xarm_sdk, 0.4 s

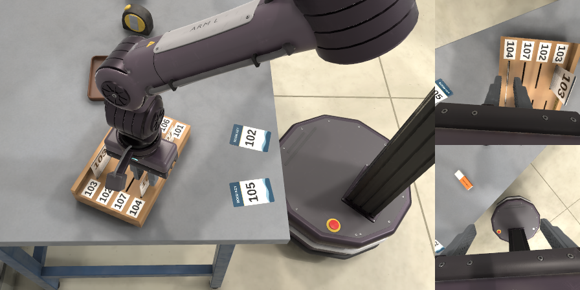R 372 56 210, 0 0 -100, 0 -100 0, 110. L 281 640 85, -1 2 -100, 96 28 0, 20. Camera 4 845 798, 27 -42 -87, -78 -63 6
right.set_servo_cartesian([371.6, 55.8, 210.3, 179.9, 0.1, -0.1])
right.set_gripper_position(850)
left.set_servo_cartesian([281.2, 639.7, 84.6, -179.9, -1.1, 106.2])
left.set_gripper_position(155)

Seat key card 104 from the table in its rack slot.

right.set_servo_cartesian([371.6, 55.6, 210.2, 179.8, 0.1, -0.1])
left.set_servo_cartesian([281.1, 640.0, 96.1, -180.1, -1.2, 106.2])
